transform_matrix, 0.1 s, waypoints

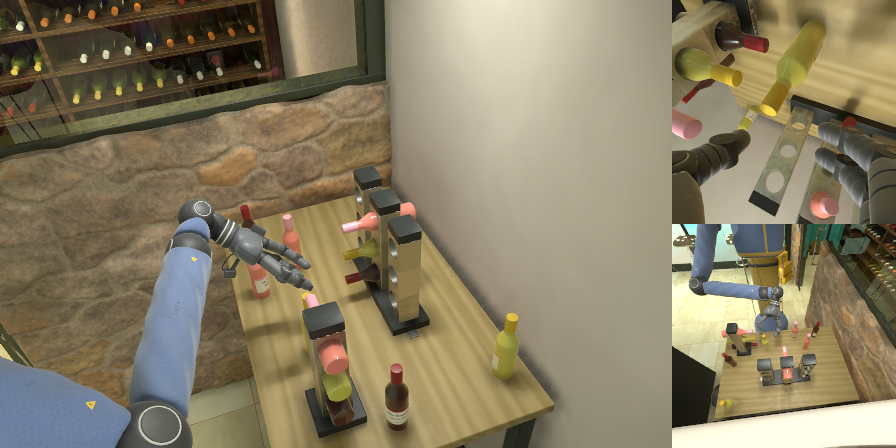R 812 16 216, 71 -31 -63, 8 93 -37, 72, tips 0 -49 177, 15 46 178, -15 46 178. Base. Camera 688 -831 1010, 20 77 -61, 95 -31 -8
matrix: -0.701 0.077 0.709 0.812 -0.215 0.925 -0.313 0.016 -0.681 -0.371 -0.632 0.216; gripper: 0.072; thumb: 0.000 -0.049 0.177; index: 0.015 0.046 0.178; middle: -0.015 0.046 0.178
base: 0.000 0.000 0.000

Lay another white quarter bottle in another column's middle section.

matrix: -0.703 0.130 0.699 0.811 -0.134 0.941 -0.310 0.009 -0.698 -0.312 -0.644 0.215; thumb: 0.000 -0.048 0.177; index: 0.015 0.047 0.178
